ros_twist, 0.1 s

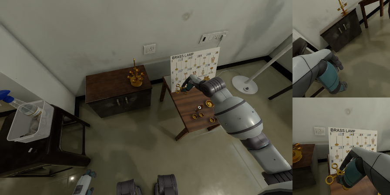R 689 -332 576, 16 34 -93, 91 -41 1, 9, tips 23 38 153, 24 78 155, 9 55 78. L 200 339 336, -1 0 -100, -100 0 1, 45, tips 21 -25 153, 30 -91 154, 6 -91 154. Base. Head -7 58. Camera 246 -8 1215, 52 -6 -85, -12 -99 0

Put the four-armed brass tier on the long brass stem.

right_twist: {linear: {x: 0.054, y: 0.205, z: 0.106}, angular: {x: 0.01, y: -0.03, z: 0.22}}
right_gripper: {position: 0.000}
right_thumb: {thumb_x: 0.000, thumb_y: 0.000, thumb_z: 0.000}
right_index: {index_x: 0.000, index_y: 0.000, index_z: 0.000}
right_middle: {middle_x: 0.000, middle_y: 0.000, middle_z: 0.000}
left_twist: {linear: {x: 0.000, y: 0.000, z: 0.000}, angular: {x: 0.00, y: 0.00, z: 0.00}}
left_gripper: {position: 0.046}
left_thumb: {thumb_x: 0.000, thumb_y: 0.000, thumb_z: 0.000}
left_index: {index_x: 0.000, index_y: 0.000, index_z: 0.000}
left_middle: {middle_x: 0.000, middle_y: 0.000, middle_z: 0.000}
cmd_vel: {linear: {x: 0.000, y: 0.000}, angular: {z: 0.00}}
head: {pan: 0.00, tilt: 0.00}
